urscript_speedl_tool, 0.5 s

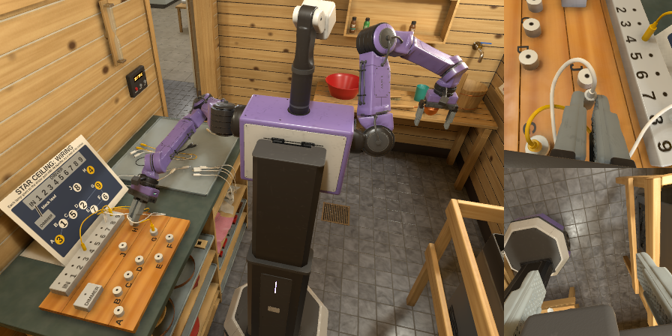R 677 662 1120, 0 100 0, 97 0 -24, 94. L -419 904 861, -36 68 -64, -87 0 49, 11. Base. Camera 1023, 0 62 79, 100 -1 0

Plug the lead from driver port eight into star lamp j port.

speedl(in_tool([0.000, 0.000, 0.000, 0.00, 0.00, 0.00]), a=5) # right
rq_move(0) # right
speedl(in_tool([0.027, -0.001, 0.084, 0.00, 0.00, 0.00]), a=5) # left
rq_move(255) # left
set_base([0.000, 0.000, 0.000])
